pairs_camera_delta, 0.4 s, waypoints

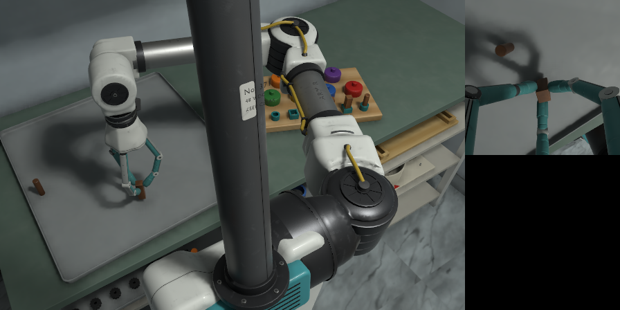R -211 67 991, 0 68 74, 81 43 -40, 16, tips 0 -15 199, 12 7 199, -13 7 199. Base. Camera 836, 0 -67 -74

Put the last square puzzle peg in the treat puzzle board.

position x=+69 y=-68 z=-3 rotation rx=+1.4 ry=+0.8 rz=-0.8 grip=-15 thumb thumb_x=+0 thumb_y=+2 thumb_z=-1 index index_x=-3 index_y=-2 index_z=-1 middle middle_x=+4 middle_y=-2 middle_z=-1 | base forward=+0 left=+0 turn_left=+0.0
